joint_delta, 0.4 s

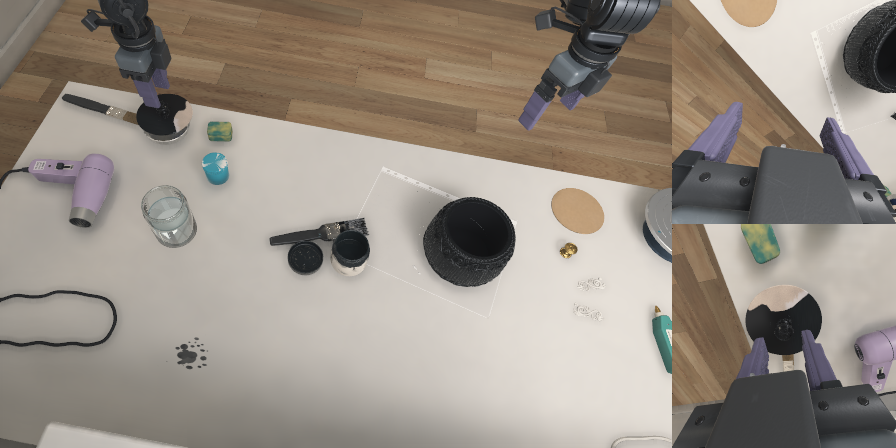R joints 4 102 -112 104 18 -1 35, -63 -599 113, 0 0 -100, 76 -65 0, 42. L joints 10 -6 -38 103 4 -115 35, 391 -21 220, 0 0 -100, 0 -100 0, 94. Torso joints 534. Base. Camera 659 -675 799, -38 30 -88, 51 86 8

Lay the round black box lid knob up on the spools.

R505595500574484520471552 L500500500501500499500500 B500500500
